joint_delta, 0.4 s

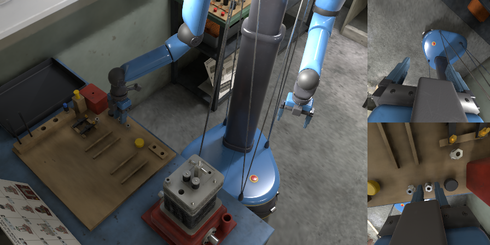R joints 45 0 76 3 -71 -24, 339 -463 805, 10 -4 -99, -37 -93 0, 30. L joints 1 -44 123 0 -79 -1, 160 216 892, 0 0 -100, 0 -100 0, 94. Torso joints 836. Base. Camera 1204 125 2040, -59 -21 -78, -35 94 2

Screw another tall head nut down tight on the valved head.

R500501495500503506482 L497500500499500503500 B500500500
